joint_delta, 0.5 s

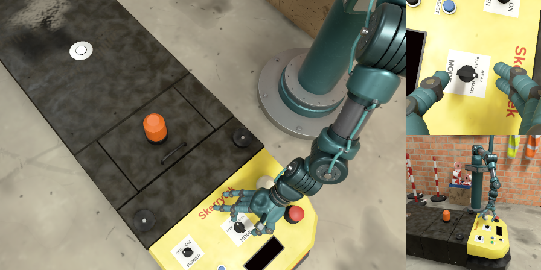R joints -73 97 59 19 -4 101, 342 681 386, 44 35 -83, 80 -56 20, 54, tips 0 -39 144, 35 96 135, 12 32 146, -12 36 147, -35 93 137. Camera 481 829 1350, 0 -40 -92, -100 -6 3

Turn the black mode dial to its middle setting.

R523360745447374495544t500477500i500505495m500525500r500522500l500509492
